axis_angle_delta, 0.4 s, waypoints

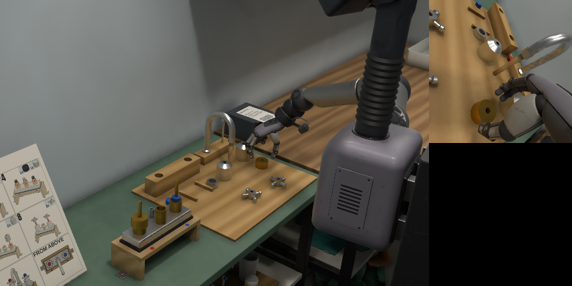R 452 -460 48, 0 0 -100, 86 51 0, 48, tips 13 9 104, 20 70 105, 5 70 105, -9 34 55. Base. Camera -210 1127 928, 41 -79 -45, -87 -49 7

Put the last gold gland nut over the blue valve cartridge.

position: -0.1 -0.1 -2.2; rotation: -0.23 0.86 0.46 0.1; gripper: 4.8; thumb: 0.0 0.0 0.0; index: 0.0 0.0 0.0; middle: 0.0 0.0 0.0; ring: 0.0 0.0 0.0
base: 0.0 0.0 0.0
